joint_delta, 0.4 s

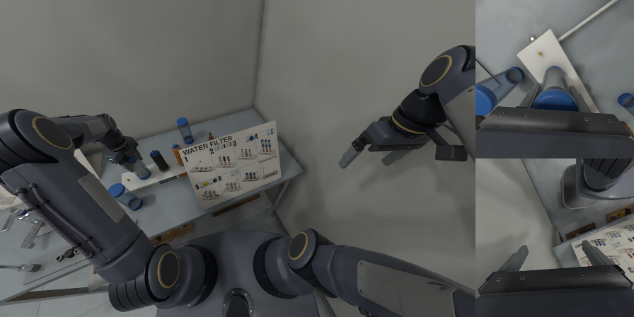R joints 34 -20 16 99 -14 93 -20, 260 -358 382, 0 0 -100, 0 100 0, 110. L joints 8 31 -22 85 -8 57 -130, 480 422 138, 1 1 -100, 95 -32 0, 57. Torso joints 576. Base. Camera 46 -6 721, 59 -4 -80, -7 -100 0

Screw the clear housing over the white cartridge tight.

R500501501497500502501500 L561489585499450506094513 T499 B500500500
